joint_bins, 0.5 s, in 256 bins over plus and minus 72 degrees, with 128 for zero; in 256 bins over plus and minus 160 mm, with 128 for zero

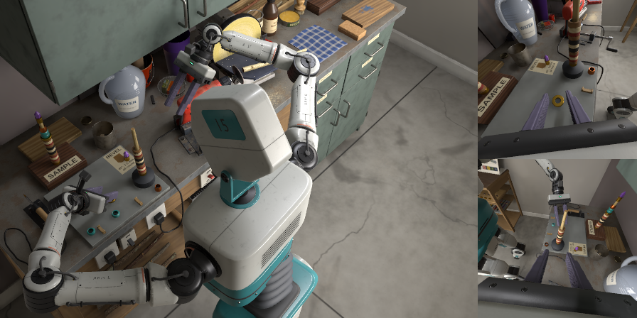R joints 117 58 -99 87 -42 79 126, 488 -194 257, 6 66 -74, 100 -8 0, 44. L joints 104 50 -118 100 -53 33 -43, 531 98 64, 24 -67 -71, -94 -33 0, 44. Torso joints 349. Base. Camera -377 598 1436, 38 -50 -78, -78 -63 2

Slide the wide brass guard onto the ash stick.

128 128 128 128 128 128 128 88 124 125 126 126 128 124 126 87 129 128 128 128
